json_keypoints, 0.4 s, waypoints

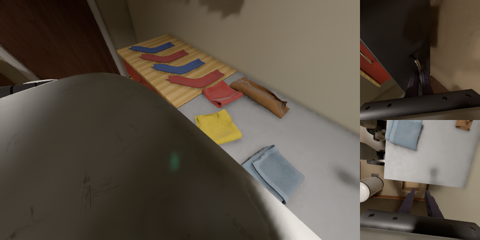R 452 -284 882, 14 0 -99, 99 -1 14, 34. L -17 632 505, 70 54 -46, -55 0 -84, 10. Base. Head 50 55. Camera 116 55 1147, 37 44 -82, 77 -64 0
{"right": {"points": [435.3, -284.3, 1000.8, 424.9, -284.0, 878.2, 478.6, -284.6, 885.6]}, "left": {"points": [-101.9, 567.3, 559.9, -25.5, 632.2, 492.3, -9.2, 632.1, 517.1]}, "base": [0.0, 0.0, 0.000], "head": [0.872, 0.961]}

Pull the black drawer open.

{"right": {"points": [435.2, -284.3, 1000.8, 424.8, -284.0, 878.2, 478.5, -284.6, 885.6]}, "left": {"points": [-101.8, 565.2, 559.1, -33.3, 630.0, 479.9, -2.4, 629.9, 525.7]}, "base": [0.0, -0.1, 0.000], "head": [0.870, 0.961]}
